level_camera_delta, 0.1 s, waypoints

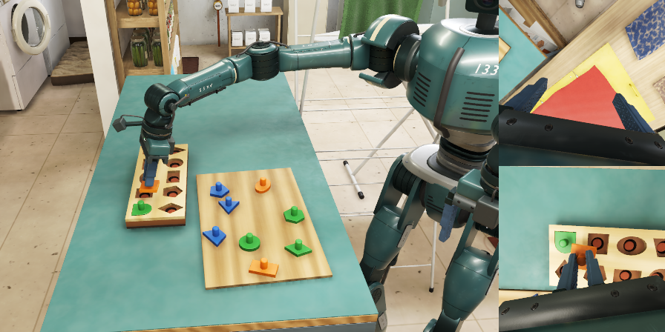R -246 661 992, -24 97 -9, -35 0 94, 15. L 360 516 571, 0 100 0, 69 0 -73, 110. Base. Camera 755, 0 53 85, 100 0 0

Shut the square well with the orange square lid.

R487505514500494500497 L500500500 B500500500
